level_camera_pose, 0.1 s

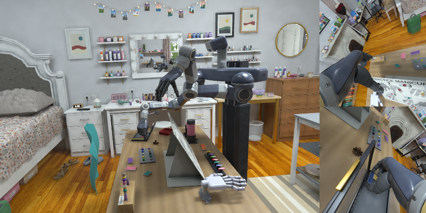R -136 571 1548, 2 100 0, -14 0 -99, 26, tips 15 18 124, 15 75 125, 7 44 73, -10 40 65, -22 40 58. L 32 178 1040, 0 100 0, 87 0 50, 96, tips 15 12 123, 21 -106 124, 4 -106 125, -13 -107 122, -28 -104 102. Base. Camera 595, -1 21 98, 100 5 0
R466643637502600500486500401026t500500500i500500500m500500500r500500500l500500500 L508545510500600500587500550096t500500500i500500500m500500500r500500500l500500500 B500500500

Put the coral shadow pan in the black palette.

R466641637r500500501l500500501
